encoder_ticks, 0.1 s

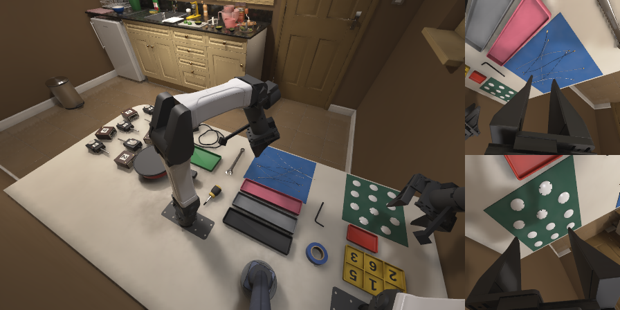R joints -13 -6 111 56 76 3, 344 -322 118, 36 16 -92, 20 95 25, 75. L joints 21 4 91 71 73 -31, 341 162 156, 11 -36 -93, 82 56 -12, 30. Camera -90 36 641, 59 30 -75, 46 -89 0
1896,1985,3311,2684,2913,2088,75,2286,2097,3087,2851,2877,1690,30

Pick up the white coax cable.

1896,1985,3311,2684,2913,2088,75,2320,2208,2987,2858,2891,1529,21
